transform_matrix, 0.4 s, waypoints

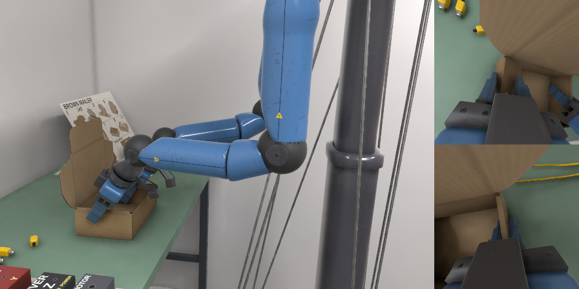R 509 -87 23, 55 0 -83, 3 -100 2, 13. L 501 117 68, 59 -19 -79, 3 -97 26, 42. Base. Camera 74 984 478, 14 -96 -24, -99 -15 3
right matrix: 0.832 0.030 0.555 0.509 0.036 -0.999 0.001 -0.087 0.554 0.019 -0.832 0.023; gripper: 0.013
left matrix: 0.808 0.028 0.588 0.501 0.174 -0.966 -0.193 0.117 0.563 0.258 -0.785 0.068; gripper: 0.042
base: 0.000 0.000 0.000

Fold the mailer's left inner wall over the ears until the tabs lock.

right matrix: 0.817 0.029 0.576 0.509 0.043 -0.999 -0.011 -0.088 0.575 0.034 -0.817 0.018; gripper: 0.005
left matrix: 0.820 0.023 0.572 0.503 0.043 -0.999 -0.022 0.114 0.571 0.043 -0.820 0.043; gripper: 0.030
base: 0.000 0.000 -0.001
